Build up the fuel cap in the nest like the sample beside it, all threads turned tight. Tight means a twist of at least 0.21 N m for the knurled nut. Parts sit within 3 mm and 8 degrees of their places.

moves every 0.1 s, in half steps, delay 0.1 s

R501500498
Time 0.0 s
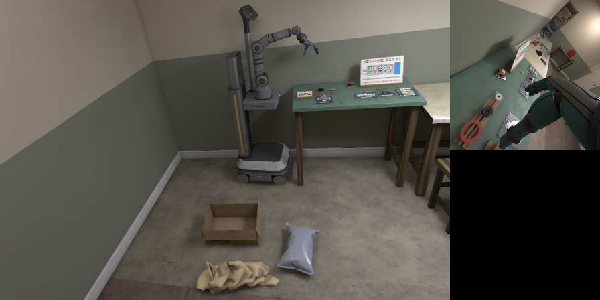C532 R640661821500600500596500472080t513490603i518589604m503590605e538634828

R497498486500504500500
R488496468500512500500
R476492438500524500500
R463488406500538500500
R452486378500550500500
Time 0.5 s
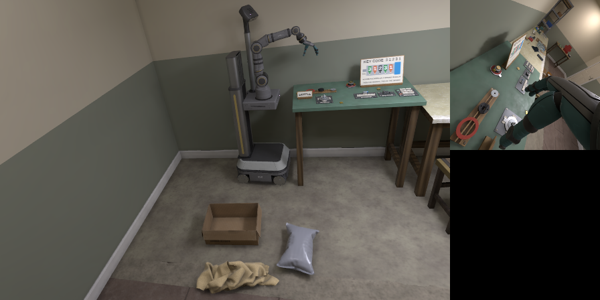C532 R637661815500600500593500464080t513490603i518589604m503590605e537634828

R443484358500558500500
R436482349500564500500
R430480347500566500500
R420480351500568500500
R411480356498570500500
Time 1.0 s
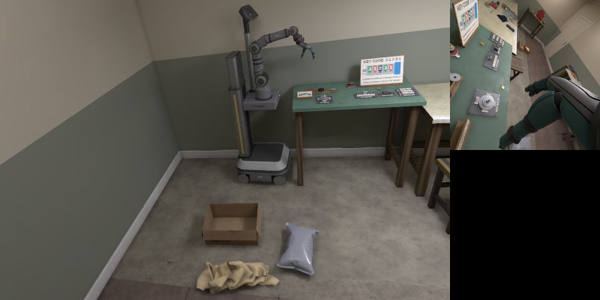C532 R625657784501600500569500428080t513490603i518589604m503590605e535634829

R401480364499572502500
R392480371499574502500
R382478380500576500500
R374480388500578500500
R367478400498578500500
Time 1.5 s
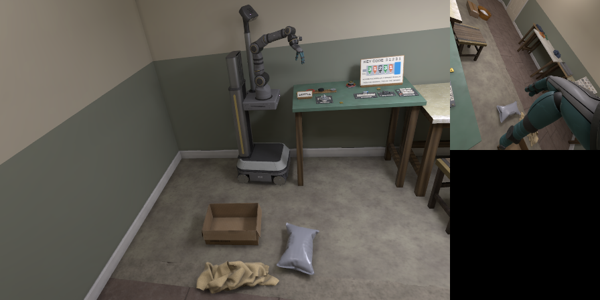C532 R603653756501600500523500403080t513490603i518589604m503590605e537634828

R361480410499578502500
R363480424499572502500
R370482436500566502500
R392486451500554502500
R419490465500542502500
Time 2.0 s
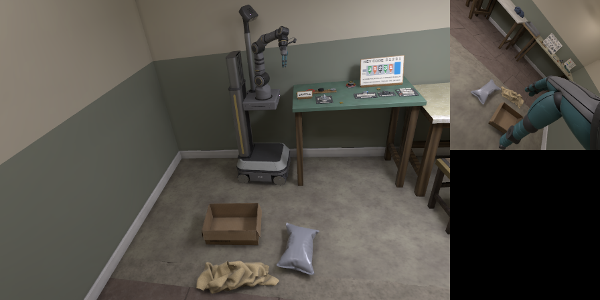C532 R577649740501600500474500403080t513490603i518589604m503590605e540634825

R451494478499526502500
R477496489498512500500
hold
hold
hold
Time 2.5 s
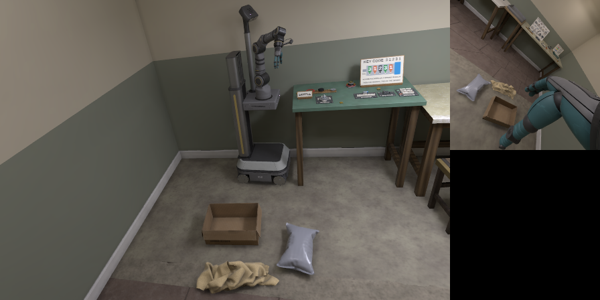C532 R565648735500600500456500410080t513490603i518589604m503590605e541634823

hold
hold
hold
R503500497
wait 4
B501496501
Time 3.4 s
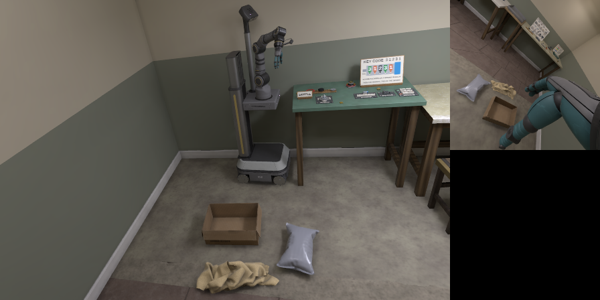C532 R566648735500600500456500410080t513490603i518589604m503590605e542634823

B502487502
B504474504
B506462507
B508451509
B509443510
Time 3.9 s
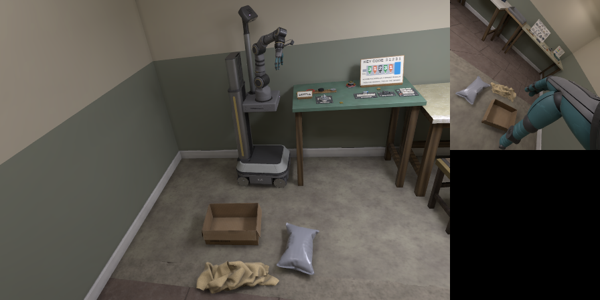C532 R566648724500600499457500410080t513490603i518589604m503590605e541634813

B510438511
B510436511
B510436511
B509440510
B509446509
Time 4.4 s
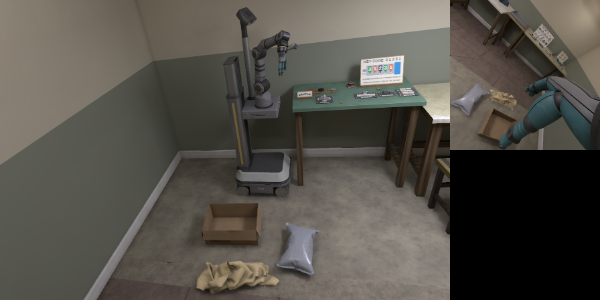C532 R566648692500600500461500408080t513490603i518589604m503590605e537634782

B507455508
B505466506
B503479504
hold
R503498505
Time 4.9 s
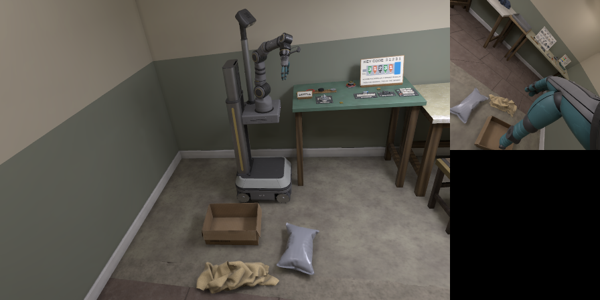C532 R567648674500600500463500407080t513490603i518589604m503590605e536634761

hold
hold
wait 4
Ri501500500
Rm501500500
Ri502500500m502500500
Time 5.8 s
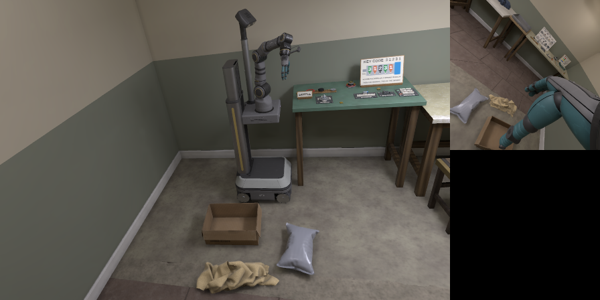C532 R567648675500600500463500407080t513490603i518589604m504590605e536634760

hold
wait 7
Re510500506
hold
hold
Re510500506
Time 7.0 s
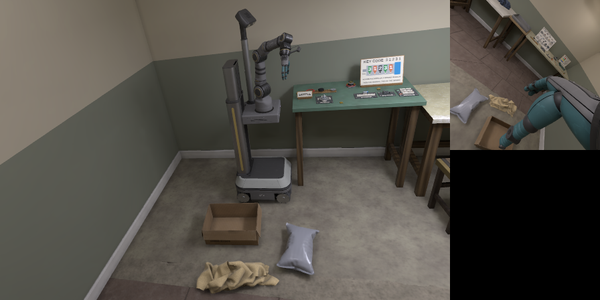C532 R567648675500600500463500407080t513490603i520589604m505590605e537634761

hold
hold
Re510500506
hold
Re514500507
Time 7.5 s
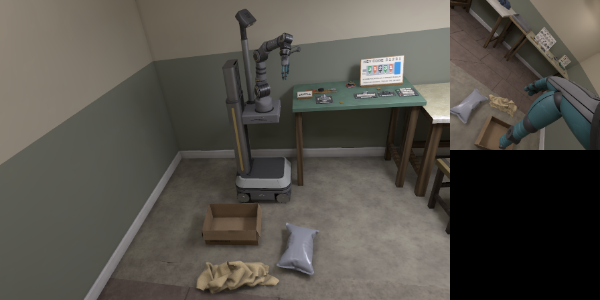C532 R567648675500600500463500407080t513490603i520589604m505590605e538634762

hold
Re514502507
hold
Re519502510
Re523502511
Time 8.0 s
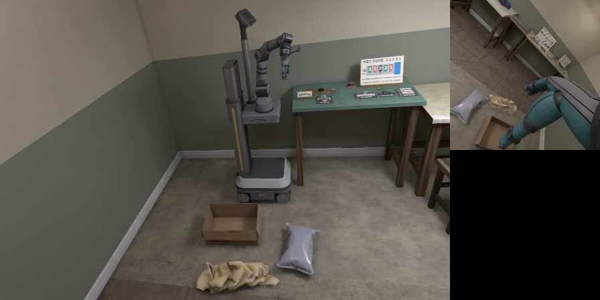C532 R567648675500600500463500407080t513490603i520589604m505590605e541634763

R502502501500498500500t500502501i500497501m500497500e531504517
R508508514500490500500t500505501i500495501e535506532
R516516531500480500500t500518504i500489503m500491501e537508555
R530528558500462500500t500503501i500498501m500499500e535514586
R540538585500446500500t500498500i500502500m500500499e522522610
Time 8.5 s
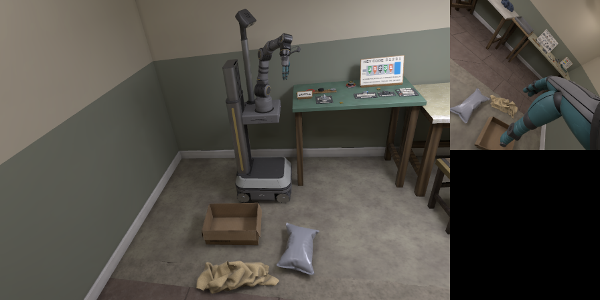C532 R568648676500600500466500406080t513492604i520585605m505587605e547635769

R551550609500430500500m500502499e501532626
R557556626500420500500e477538626
R561562633500416500500e453542615
R562564637502414500500e435542599
R564564636502412500500e428542583
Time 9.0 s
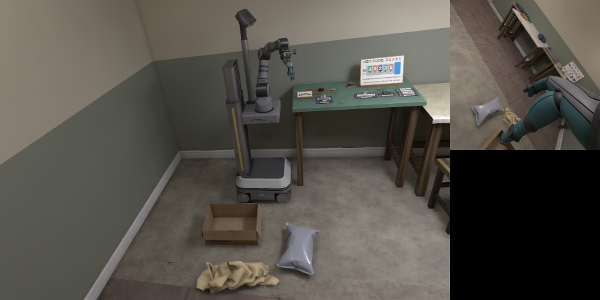C532 R577658697500600499510499401079t513494604i520585606m505585605e547641794

R564564636502412500500e445548574
R564564636502412501500e468554568
R564566636502412501500e487558563
R566566636502410501500e496558557
R566566636502410501500e498554548
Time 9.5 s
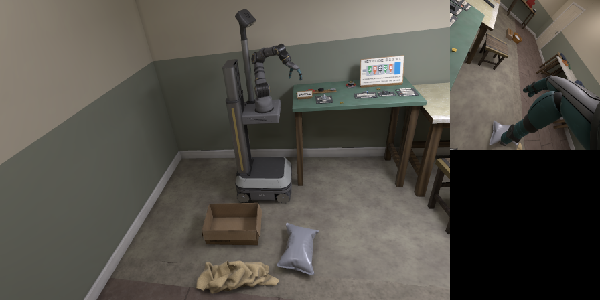C532 R591673729500600499572499431079t513493604i520585606m505585605e536652811

R566566638502410501500e498548540
R566566638502412501500e496540532
R566566636502412501500e498532523
R566568636502412501500e500524516
R566568636502410501500e504516509
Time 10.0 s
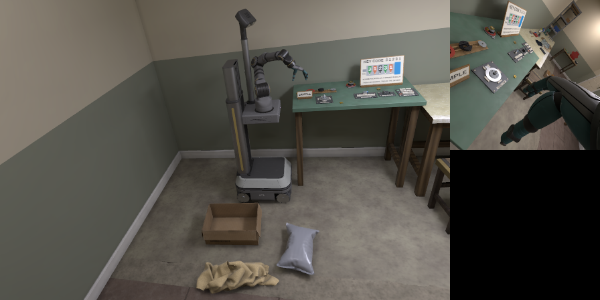C532 R605687758500600499599499488079t513493604i520585606m505585605e535663819

R566568638502410501500e506500499
R566566638504410501500e509480487
R565566638504410501500e517466479
R565566638502410501500e532462473
R565566638502410501500e553468472
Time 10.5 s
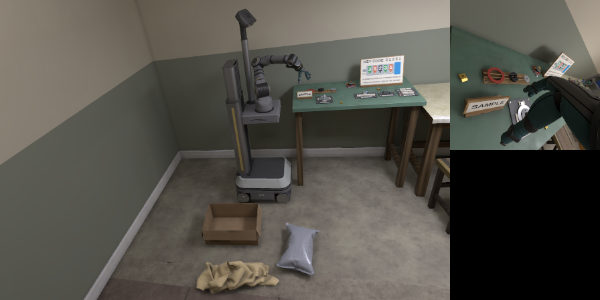C532 R618701787500600499586500551079t513493604i520585606m505585605e536663819

R565566640502412501500e570482476
R564564636504414501500e584498482
R556564622504422501500e586514488
R547564602504434501500e579526494
R530562567502456501500e558530500
